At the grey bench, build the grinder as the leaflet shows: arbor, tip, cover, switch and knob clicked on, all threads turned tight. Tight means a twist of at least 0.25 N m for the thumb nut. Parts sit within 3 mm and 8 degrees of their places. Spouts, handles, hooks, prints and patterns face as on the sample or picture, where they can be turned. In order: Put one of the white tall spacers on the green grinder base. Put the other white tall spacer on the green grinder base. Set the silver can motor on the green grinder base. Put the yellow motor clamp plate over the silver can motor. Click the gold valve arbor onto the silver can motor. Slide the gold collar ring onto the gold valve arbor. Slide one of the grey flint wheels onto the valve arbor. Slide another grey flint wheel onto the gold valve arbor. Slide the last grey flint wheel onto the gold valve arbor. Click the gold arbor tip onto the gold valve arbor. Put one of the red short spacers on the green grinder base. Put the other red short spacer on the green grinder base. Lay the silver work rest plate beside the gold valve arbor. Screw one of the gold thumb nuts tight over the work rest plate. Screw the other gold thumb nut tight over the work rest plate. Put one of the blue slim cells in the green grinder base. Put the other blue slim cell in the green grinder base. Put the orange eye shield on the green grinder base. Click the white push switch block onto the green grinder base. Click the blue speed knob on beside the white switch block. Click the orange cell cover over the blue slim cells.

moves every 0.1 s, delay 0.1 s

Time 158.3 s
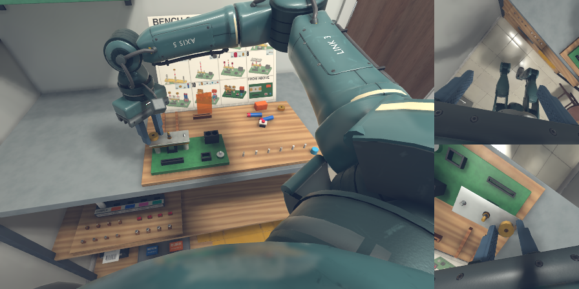C546 R458590341500600501451501413033e533523343 L410529264501600500576499565110e395488191 E460546

R500500500500445500500
R500500500500445500500
R500500500500445500500
R500500500500445500500e499501500
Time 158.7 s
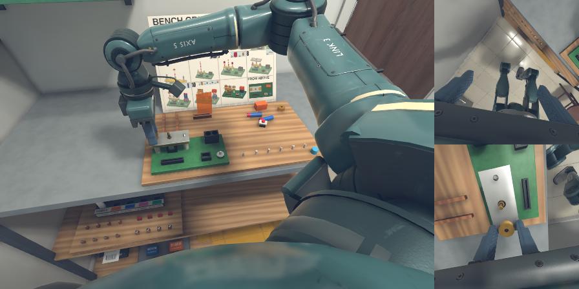C546 R458590341500600501531501405033e533526344 L410529264501600501576499565110e395488191 E460546

R500500500500445499500
R500500500500445500500
R500500500500445500500
R500500500500444500500
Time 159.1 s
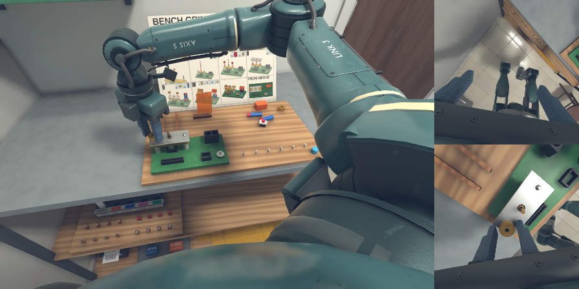C546 R458590341500600501591501458033e533527344 L410529264501600501576499565110e395488191 E460546

R500500500500445500500e499500500
R500500500500445499500
R500500500500445500500
R500501500500445500500
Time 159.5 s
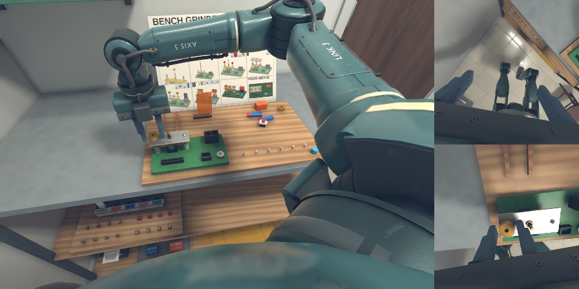C546 R458590341500600501592500538033e533528344 L410529264501600501576499565110e395488191 E460546

R500500500500448500500
R500499500500468499500
R500500500500489500500
hold
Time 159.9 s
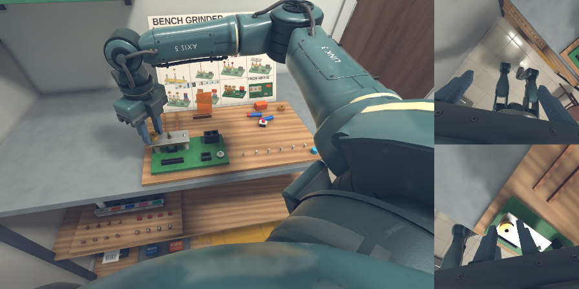C546 R458590341500600501547499588033e533530344 L410529264501600501576499565110e395488191 E460546

R500500500500500500467
hold
hold
hold
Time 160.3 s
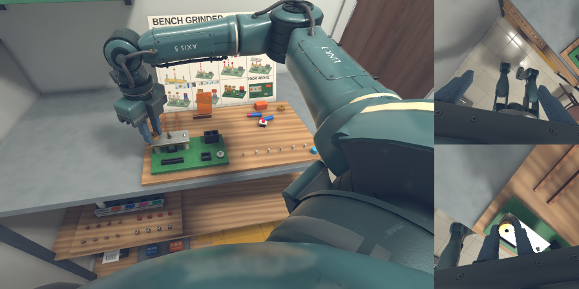C546 R458590341500600501546499589024e533530344 L410529264501600500576499565110e395488191 E460546

R500500500500501500500
R500501500500508500500
R500501500500518500500
R500501500500534500500e498495499
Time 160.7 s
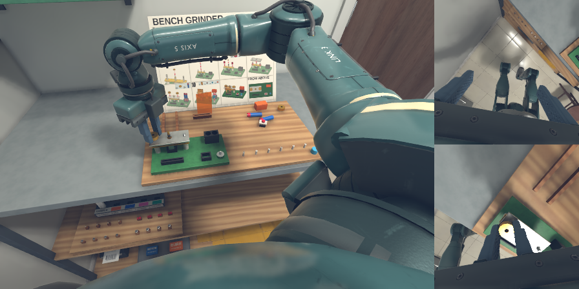C546 R458590341500600501550499587023e533530344 L410529264501600501576499565110e395488191 E460546

R500501500500548500500
R500501500500553500500
R500501500500555500500
R500501499500555500500
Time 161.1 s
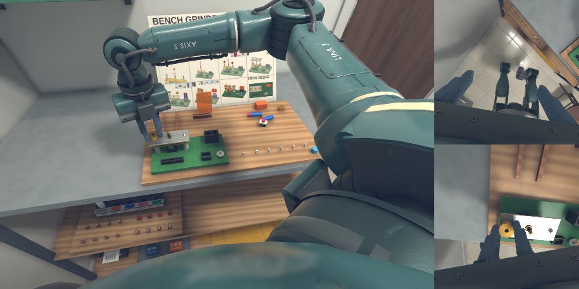C546 R458590341500600501592500540023e533528344 L410528264501600501576499565110e395488191 E460546

R499501499500555500500
R499501499500555500500e498494499
R499501499500556500500
R499501500500555500500
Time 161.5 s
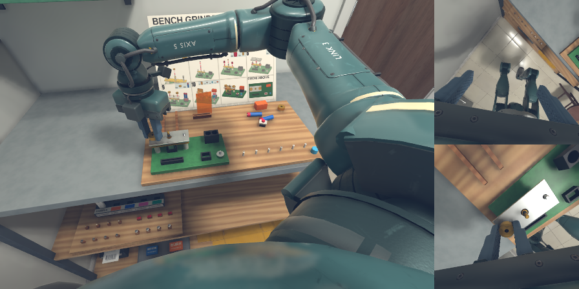C546 R458590341500600501592500460023e533527344 L410528264501600501576499565110e395488191 E460546

R499501500501555500500
R499501500501555500500
R499501500501555500500
R499501500501555500500e499494499
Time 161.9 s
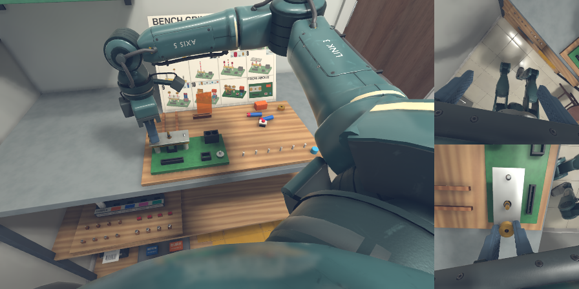C546 R458590341500600500533500406023e533526344 L410529264501600501576499565110e395488191 E460546

R499501500501555500500
R499501500501555500500
R499501500501555500500
R499501500501555500500e498492498
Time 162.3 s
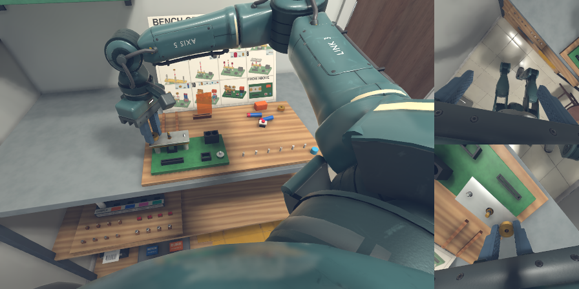C546 R458590341500600500454500411023e533524344 L410529264501600501576499565110e395488191 E460546

R499501500501555499500
R499501500500555499500
R500501500500555499500
R500501500500555499500
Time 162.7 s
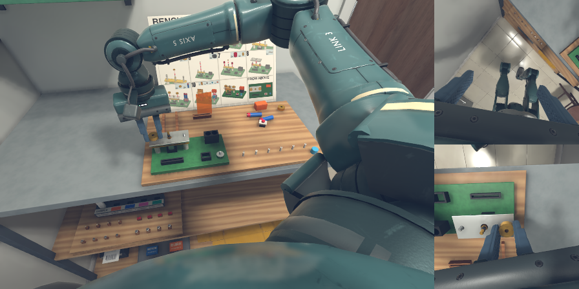C546 R458590341499600501404500473023e532522343 L410529264501600501576499565110e395488191 E460546

R500501500500556499500
R500501500500555499500e497493498
R500501500500555499500
R500501500500556499500
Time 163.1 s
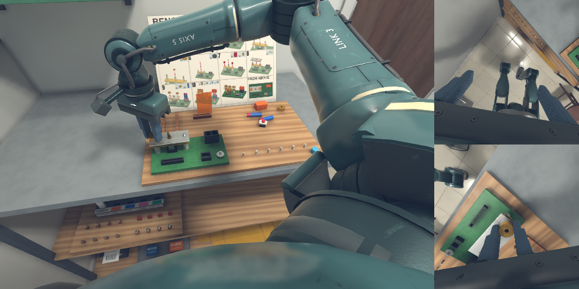C546 R458590341499600501415499552023e532520343 L410529264501600501576499565110e395488191 E460546

R500501500500551499500
R500501500500532499500
R500501500500512499500
hold
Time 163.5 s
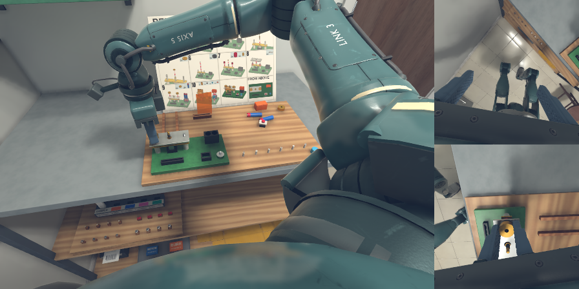C546 R458590341500600501467499594023e532518342 L410529264501600501576499565110e395488191 E460546

hold
R500501500500500500510
hold
hold
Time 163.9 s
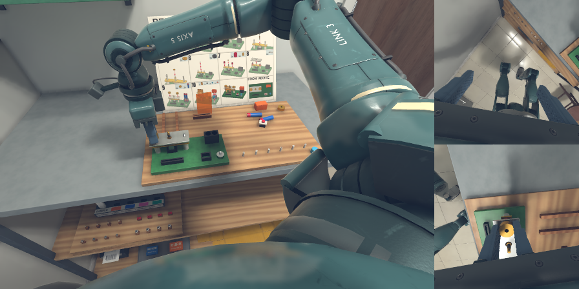C546 R458590341500600501470499595024e532518342 L410529264501600501576499565110e395488191 E460546

hold
R500499500500498500500
R500499500500491500500
R500500500500482500500
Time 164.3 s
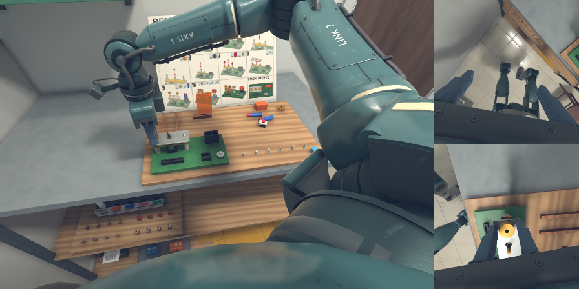C546 R458591341500600501468499595033e532518342 L410529264501600501576499565110e395488191 E460546

R500500500500467499500
R500500500500453499500e501503501
R500500500499446500500
R500500500499445500500
